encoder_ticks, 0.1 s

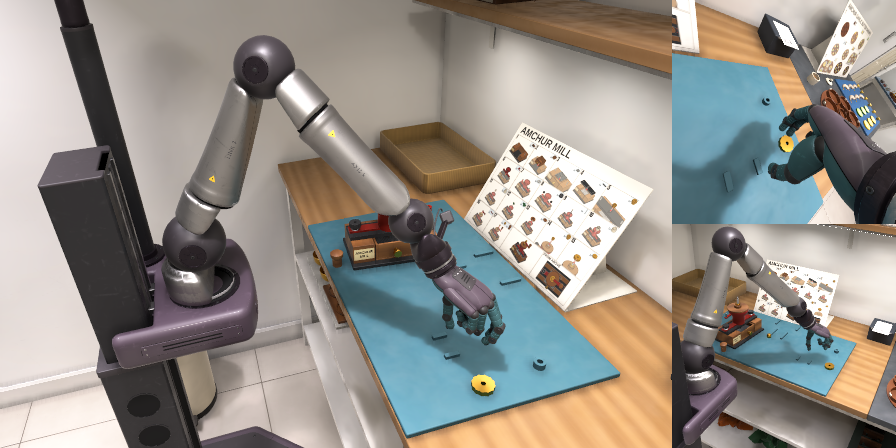R joints 7 29 -22 109 -23 11 46, 513 -244 93, 0 0 -100, 67 -74 0, 54, tips 15 12 124, 24 82 125, 6 81 125, -10 40 66, -22 39 60. Torso joints 687. Base. Camera 113 -862 748, 22 83 -51, 96 -28 -5
2125,2376,1795,3289,1782,2168,2576,54,15,12,124,24,82,125,6,81,125,-10,40,66,-22,39,60,687,0,0,2048

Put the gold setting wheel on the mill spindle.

2302,2436,1905,3239,1791,2124,2482,54,15,12,124,24,81,125,6,81,125,-10,40,66,-21,39,60,687,0,0,2048
